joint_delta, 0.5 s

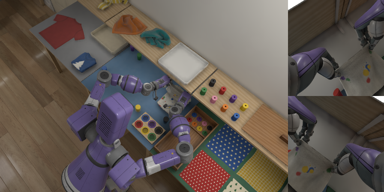R joints 127 30 -111 90 6 -45 100, 730 -48 914, 61 11 -79, 77 18 62, 3, tips 15 34 126, 21 54 127, 4 50 127, -13 47 122. L joints 120 38 -99 95 6 -47 91, 721 98 914, 61 -8 -79, -77 14 -62, 3, tips 15 -34 125, 21 -52 126, 5 -53 126, -13 -47 122. Torso joints 319. Base. Camera -21 -398 2353, 33 34 -88, 73 -68 1

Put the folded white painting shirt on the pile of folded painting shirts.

R499503478524521489498497t501522492i499486495m501492496r500500500 L486507493523512483491497t502480493i499514495m500507497r500500500 B500500500
